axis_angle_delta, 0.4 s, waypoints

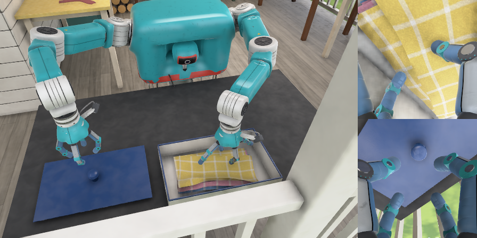R 571 -407 145, 1 1 -100, 100 0 1, 55, tips 0 -34 123, 34 0 123, 0 34 123, -34 0 123. L 593 30 38, 3 1 -100, 98 21 3, 47, tips 0 30 123, 95 0 109, 0 -30 123, -96 0 108. Base. Camera 1098 -216 719, -72 13 -69, 20 98 -3

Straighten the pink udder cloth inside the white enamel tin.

right position: 0.0 0.0 0.0; gripper: 5.6; thumb: 0.0 0.0 0.0; index: 0.0 0.0 0.0; middle: 0.0 0.0 0.0; ring: 0.0 0.0 0.0
left position: 0.0 0.0 -1.9; gripper: 4.7; thumb: 0.0 0.0 0.0; index: 0.1 0.0 -0.1; middle: 0.0 0.0 0.0; ring: 0.0 0.0 0.1
base: 0.0 0.0 0.0
